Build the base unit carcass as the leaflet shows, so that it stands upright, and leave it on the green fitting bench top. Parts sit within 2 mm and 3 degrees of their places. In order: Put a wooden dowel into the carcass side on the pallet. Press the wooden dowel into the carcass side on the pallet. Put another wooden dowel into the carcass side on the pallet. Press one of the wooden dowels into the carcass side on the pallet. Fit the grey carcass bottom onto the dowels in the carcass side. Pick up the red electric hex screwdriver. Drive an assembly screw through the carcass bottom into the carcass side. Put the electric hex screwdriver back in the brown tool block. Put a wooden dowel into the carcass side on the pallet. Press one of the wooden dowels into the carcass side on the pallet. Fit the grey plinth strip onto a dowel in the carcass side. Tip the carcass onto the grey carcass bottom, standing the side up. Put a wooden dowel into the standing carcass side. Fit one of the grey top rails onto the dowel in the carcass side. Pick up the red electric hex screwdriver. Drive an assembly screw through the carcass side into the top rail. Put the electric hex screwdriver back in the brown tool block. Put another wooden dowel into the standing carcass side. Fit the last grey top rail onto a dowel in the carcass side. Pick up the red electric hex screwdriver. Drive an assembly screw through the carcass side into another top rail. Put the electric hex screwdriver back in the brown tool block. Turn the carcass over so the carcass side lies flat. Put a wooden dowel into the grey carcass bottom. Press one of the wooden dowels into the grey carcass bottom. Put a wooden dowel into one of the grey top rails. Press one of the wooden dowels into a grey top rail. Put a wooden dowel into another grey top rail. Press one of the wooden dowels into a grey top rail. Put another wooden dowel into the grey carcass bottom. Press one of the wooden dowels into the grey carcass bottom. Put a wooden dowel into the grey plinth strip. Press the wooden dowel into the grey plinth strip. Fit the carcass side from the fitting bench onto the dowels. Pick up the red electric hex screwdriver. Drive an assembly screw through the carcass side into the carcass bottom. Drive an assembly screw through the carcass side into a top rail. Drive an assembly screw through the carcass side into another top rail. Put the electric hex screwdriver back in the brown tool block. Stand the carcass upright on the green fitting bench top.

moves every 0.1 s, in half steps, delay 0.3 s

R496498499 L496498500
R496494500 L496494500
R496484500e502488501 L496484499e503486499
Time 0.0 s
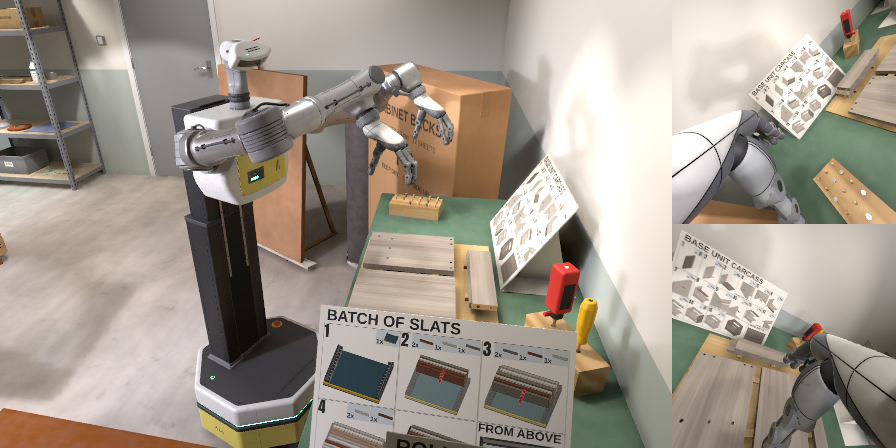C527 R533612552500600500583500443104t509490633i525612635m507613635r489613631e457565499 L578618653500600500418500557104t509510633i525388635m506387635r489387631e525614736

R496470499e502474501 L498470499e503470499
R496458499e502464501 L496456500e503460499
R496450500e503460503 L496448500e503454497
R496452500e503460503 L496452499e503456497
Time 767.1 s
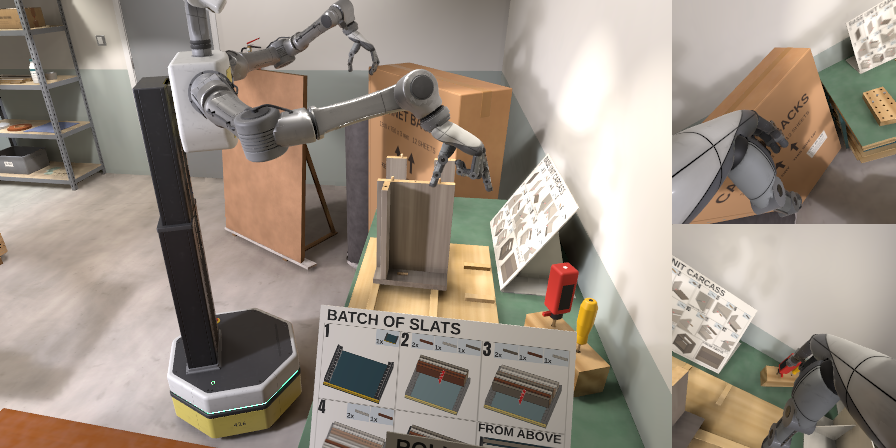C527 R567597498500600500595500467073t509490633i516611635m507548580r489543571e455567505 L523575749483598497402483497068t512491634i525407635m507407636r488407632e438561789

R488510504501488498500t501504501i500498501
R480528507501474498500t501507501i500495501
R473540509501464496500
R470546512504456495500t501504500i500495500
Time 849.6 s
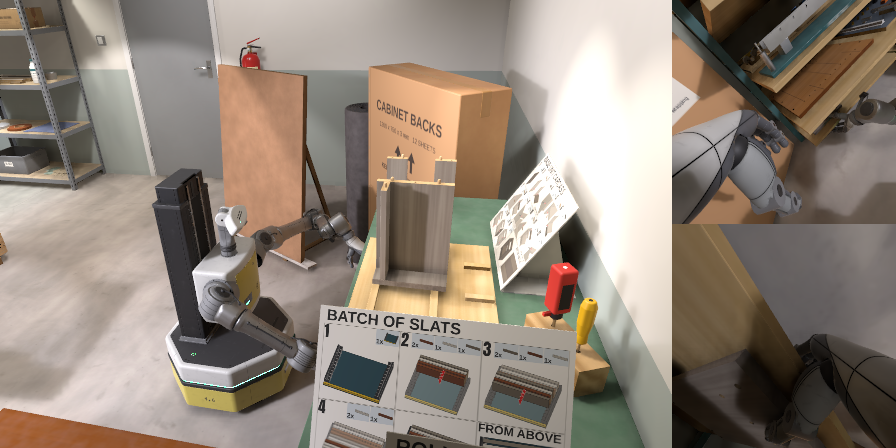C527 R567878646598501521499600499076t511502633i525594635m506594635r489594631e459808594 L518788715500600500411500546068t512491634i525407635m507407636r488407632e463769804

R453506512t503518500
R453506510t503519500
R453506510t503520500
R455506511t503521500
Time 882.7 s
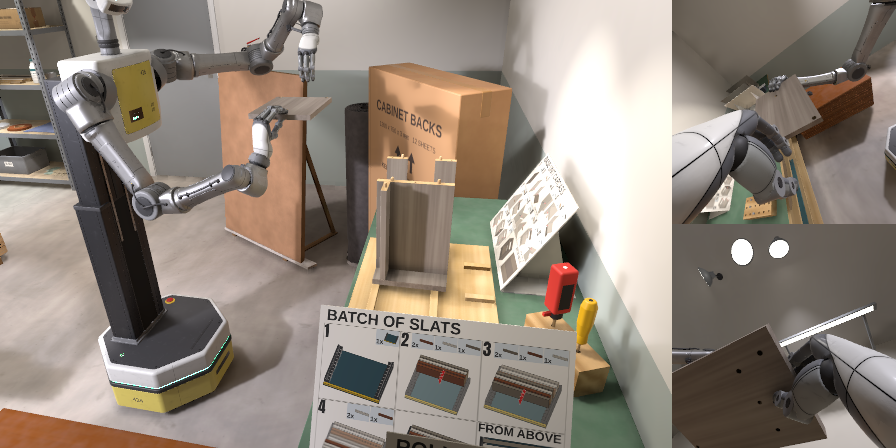C527 R453583617560469574476405480009t517540632i525565636m507565636r490565632e349644596 L470570698500600500508500600032t515473634i525426635m507425635r489425632e416563770

Rt498541477
Rt498541478
Rt498541478
R494496498t497541478
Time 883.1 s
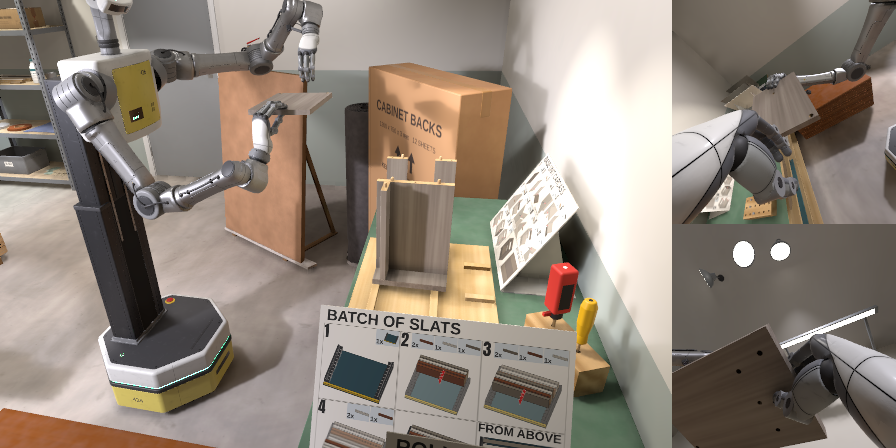C527 R453582617560468573475405480009t517540632i525565636m507565636r490565632e350644596 L470570698500600500508500600032t515473634i525426635m507425635r489425632e416563770

R492496499t498541478
Rt498541478
Rt498541478
Rt498541478
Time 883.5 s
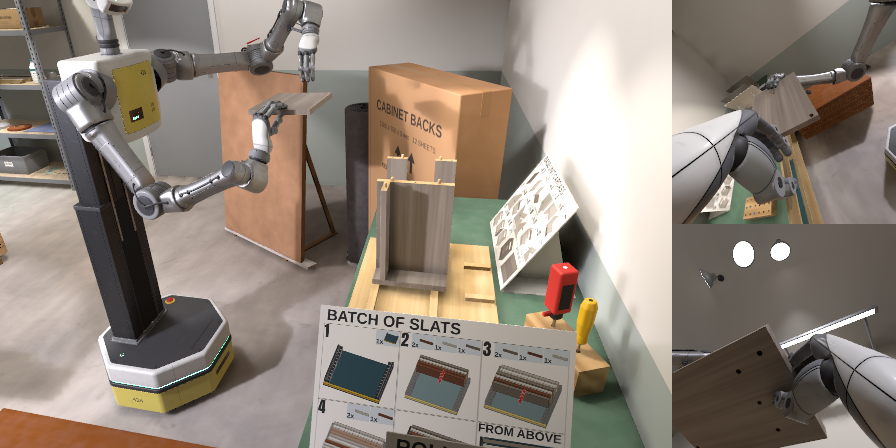C527 R453582617560468573475405480009t517540632i525565636m507565636r490565632e349644596 L470570698500600500508500600032t515473634i525426635m507425635r489425632e416563770

Rt498541478
Rt498541478 B501499500
Rt498541478 B504497500
Rt498541478 B509494500
Rt498541478 B515491500
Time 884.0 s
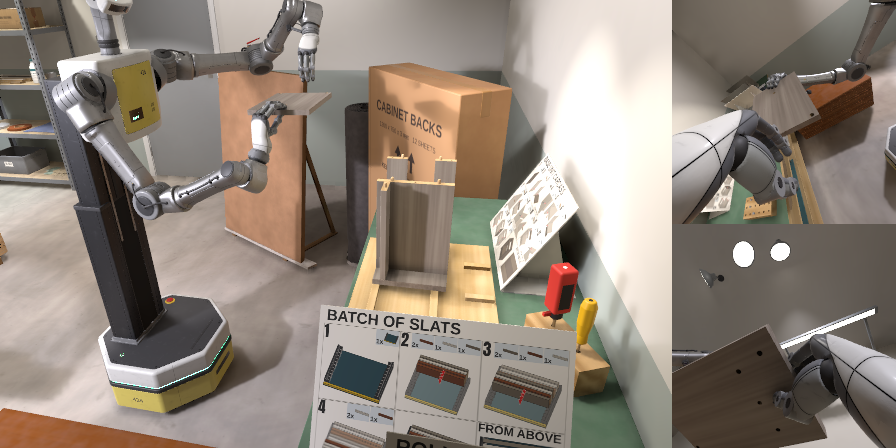C527 R453582617560468573475405480009t517540632i525565636m507565636r490565632e349644596 L470570698500600500508500600032t515473634i525426635m507425635r489425632e416563769

Rt498541478 B520487501
Rt498541478 B525484501
Rt498541478 B530481500
Rt499541478 B534478500
